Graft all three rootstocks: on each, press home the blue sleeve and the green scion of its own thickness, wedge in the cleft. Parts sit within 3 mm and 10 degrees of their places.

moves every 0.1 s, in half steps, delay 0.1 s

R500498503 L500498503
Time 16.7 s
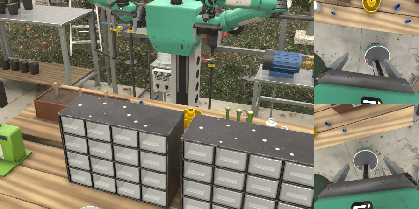C528 R455636718500600499409500542110e393596786 L558645684499600501409499542110e646604713

B503498499
B510491496
B519482491
B527474487
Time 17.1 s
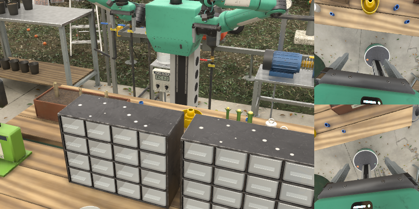C528 R453635718500600499410500543110e391596786 L555645683499600501410498543110e643604711

B534467484
B540461481
B543458480
B545457479
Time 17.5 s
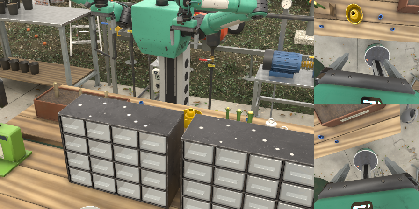C528 R425636714500600500412500548110e370596786 L525645674499600501412499548110e619604698

B544458480
B541460481
B537464483
B530471485
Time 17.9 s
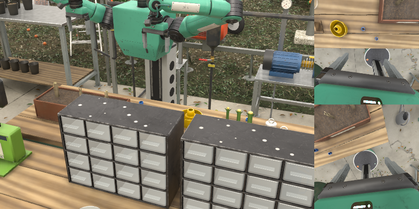C528 R394636712500600500415500553110e344596787 L492646665499600501415499553110e587604684

B522479489
B513488493
B505496498
hold
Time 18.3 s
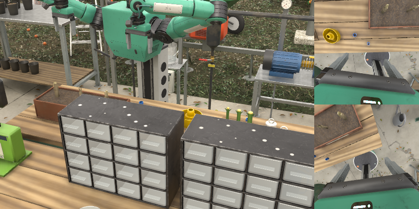C528 R379636712501600499417501555110e329595788 L476645662500600501417499555110e569604677

hold
hold
hold
hold
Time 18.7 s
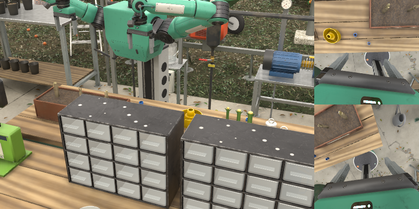C528 R381636711500600500417500555110e329596788 L478645662499600501417499555110e569604677

hold
hold
hold
hold
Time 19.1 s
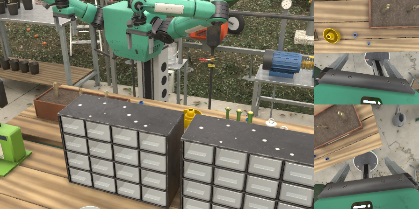C528 R381636711500600500417500555110e329596788 L478645662499600501417499555110e568604677

R483500511500504500500 L498516504499500498460
R464500522500508500500 L498536507499500498460
R441498533500512500500 L496560511499500498460
R423498542500516500500e473518559 L496578514500500500460e501522489
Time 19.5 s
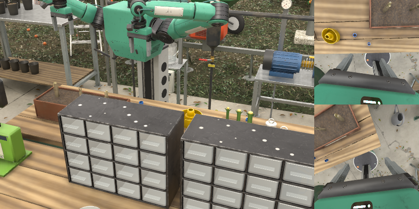C528 R376636714500600500419500559110e327597791 L477651663500600500417500555074e569606677

R410498548500518500500e472522567 L496592514e502536483
R409498550500518500500e474526569 L497596515498500501500e499548477
R412500547501518502500e478526562 L497600515
R421498542501516502500e482524554 L496600514e492542478
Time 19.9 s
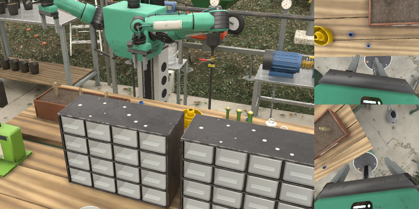C528 R356636724500600500428501569110e321602806 L476672666500600500417500555044e569614673

R440498534500512500500e488518539 L496600514e490546475
R461498522500508500500 L497600513
R482498512 L499592511e486540480
L499584511e486544480
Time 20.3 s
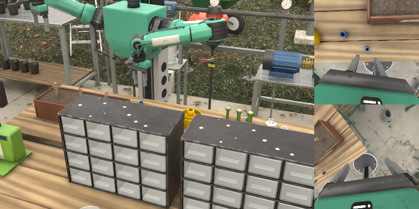C528 R344636730501600500434500575110e318606816 L476695668500600500417500555044e567623668

L501562507
L501542504
L500524503
L500512503
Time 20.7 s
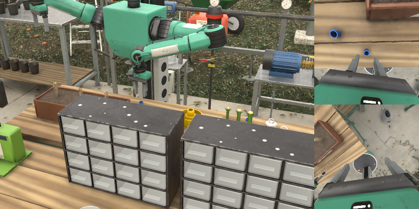C528 R344636730500600500434500575110e318606816 L475708669500600500417500555044e566630665

hold
hold
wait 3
R501498504 L501496502
hold
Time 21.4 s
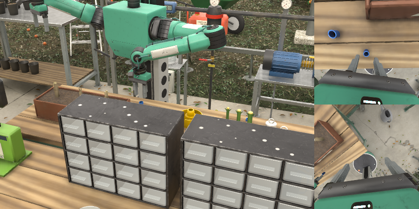C528 R344636730500600500434500575110e318606816 L475709669500600500417500555044e565630665

hold
hold
L501512502
L501526502
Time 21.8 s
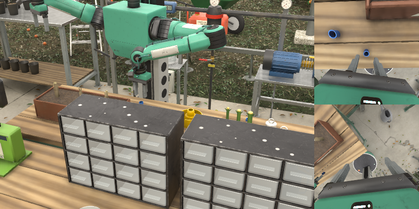C528 R344636730500600500434500575110e318606816 L475709669500600500417500555044e565630665

L501540502
L501548502e492530491
L501542502e494530492
L501528502
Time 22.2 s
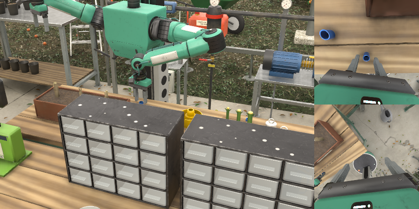C528 R344636730500600500434500575110e318606816 L476718670500600500417500555044e564634664

L501512502
hold
hold
L501500502500500500460
L501500502500500500460
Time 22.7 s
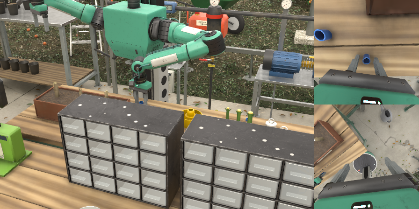C528 R344636730500600500434500575110e318606816 L476721669500600500417500555044e564637663

L501498502500500500464
hold
hold
hold
L500482503
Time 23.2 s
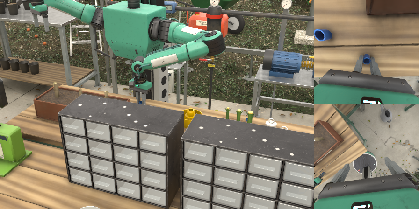C528 R344636730500600500434500575110e318606816 L476721669500600500417500555022e564637663

L497462500
L490442490
L479430478
L466424466e471464490
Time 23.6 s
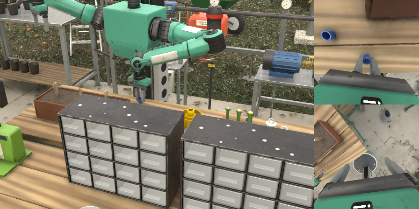C528 R344636730500600500434500575110e318606816 L475714668500600500417500555022e564634664

R501498502 L454426457e459458485
R501498502500502500500 L449428451500498500500
L451430450
L451428450
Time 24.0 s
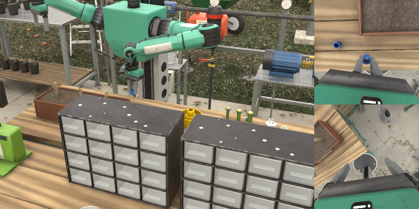C528 R344636730500600500434500575110e318606816 L465698659500600501416500555022e557627661

L451430450
L449432451497498500500e444464489
L448432450e440464490
L447432448500498500500e438468491
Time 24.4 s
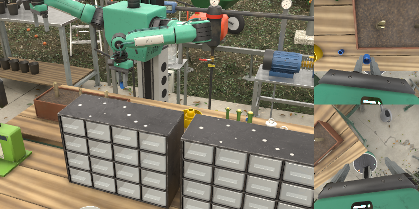C528 R344635730500600500434500575110e318606816 L454682647500600500416500554022e546620659

L450434448e437472493
L452438451e438476494
L457446458e442480496
L469468469498498501500
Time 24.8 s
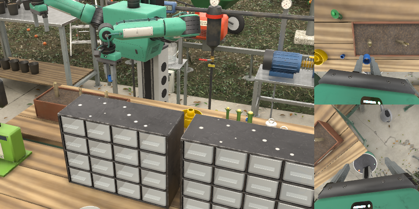C528 R344636730500600500434500575110e318606816 L443668635500600501415500553022e533613657

L481490480
R503498503 L491504489
L499508498
hold
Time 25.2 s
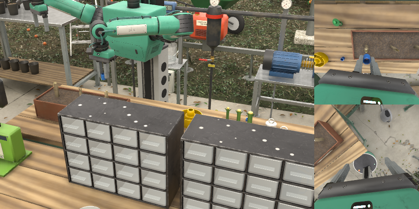C528 R344636730500600500434500575110e318606816 L437665630500600500415500552022e527612656

hold
L501498502
hold
hold
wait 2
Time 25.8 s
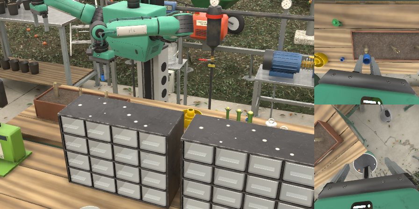C528 R344636730500600500434500575110e318606816 L437665630500600500415500552022e527612656

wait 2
L504512502
L507528505
L507544505
L504550505
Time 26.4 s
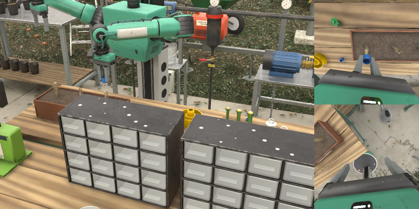C528 R344636730500600500434500575110e318606816 L438670630500600500415500552022e527613656

L503546503e496512495
L503538503e496512495
L503524503e496512495
L503518500
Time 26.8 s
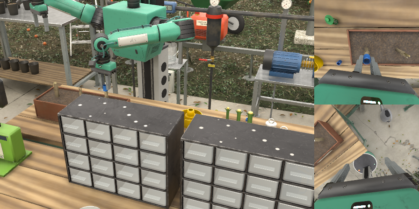C528 R344636730500600500434500575110e318606816 L438680630500600500415500552022e528617655

hold
L501502502
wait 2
L501500502
L501504502
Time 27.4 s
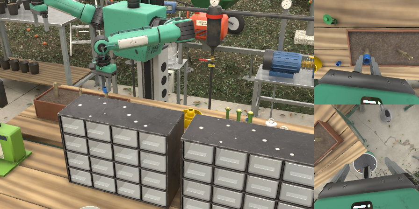C528 R344636730500600500434500575110e318606816 L438681630500600500415500552022e528618654

L501508502
L501510502
L501510502
L501508502
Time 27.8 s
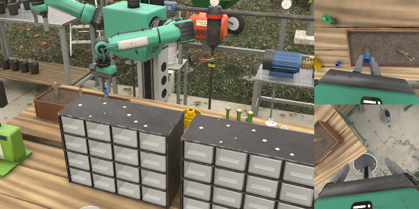C528 R344636730500600500434500575110e318606816 L438683630500600500415500552022e528619654

L501508502
L501510502
L501510502
L501510502
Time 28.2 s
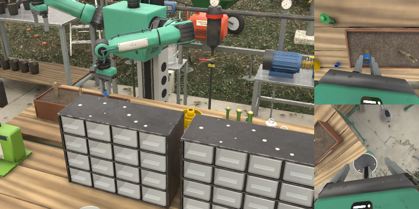C528 R344636730500600500434500575110e318606816 L438686630500600500415500552022e528620654

L501510502
L501508502
L501512502
L501518502
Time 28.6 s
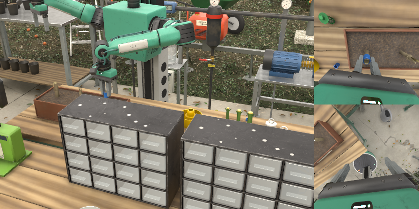C528 R344635731500600500434500575110e318606816 L438687630500600500415500552022e528621654

L501522502
L501526502
L500530500
L500534500
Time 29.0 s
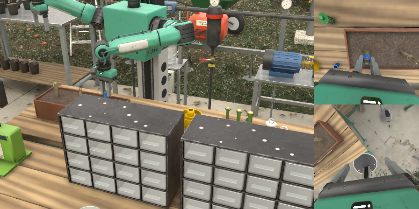C528 R344635731500600500434500575110e318606816 L438687630500600499415500552022e528621653

R500500497 L500500500
hold
L500500500
hold
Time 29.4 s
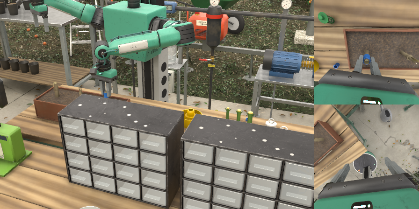C528 R344636730500600500434500575110e318606816 L438688630500600500415500552022e528622654

hold
hold
L500496500
L500494500
hold
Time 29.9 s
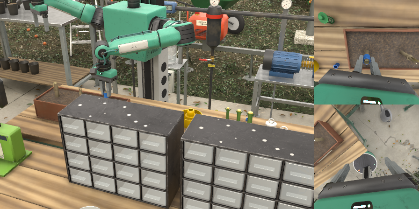C528 R344636730500600500434500575110e318606816 L438688630500600500415500552022e528622653

hold
L501498502
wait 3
L501498502500500500517
hold
hold
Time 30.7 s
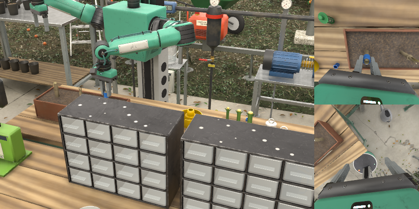C528 R344636730500600500434500575110e318606816 L438688630499600500415500552023e528622653

hold
L501490502
L501474502
L508458504500500500510
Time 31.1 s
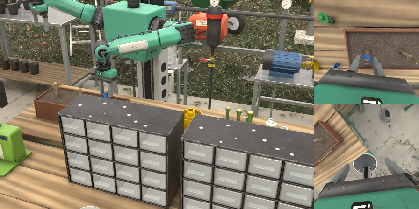C528 R344636730500600500434500575110e318606816 L438687630500600500415500552039e528621654

L525446508
L550452513
L576478517e568496516
L596502522
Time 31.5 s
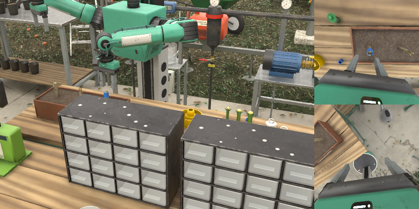C528 R344636730500600500434500575110e318606816 L444677632500600500415500552049e534619655

L602508522
L602510522
L599512522
L596520522
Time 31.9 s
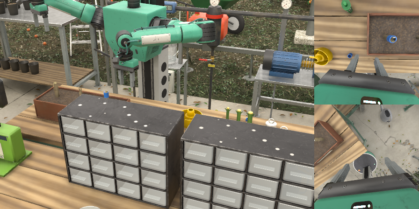C528 R344635730500600500434500575110e318606816 L465678636499600500415499552049e555623661

L590536521
L578554519e563534536
L562570516
L549580512
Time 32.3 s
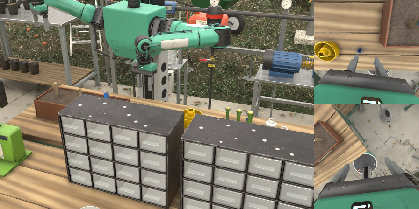C528 R344635730500600500434500575110e318606816 L485686641499600500415499552049e573631670

L537582511
L528572508
L515552506
L507534502
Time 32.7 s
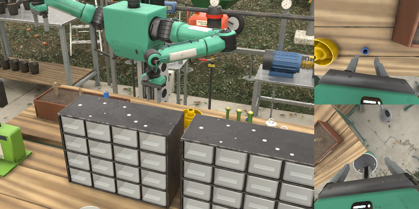C528 R344636730500600500434500575110e318606816 L493704643500600500415500552049e580639675

L501518502
L500508503
L500502503
hold
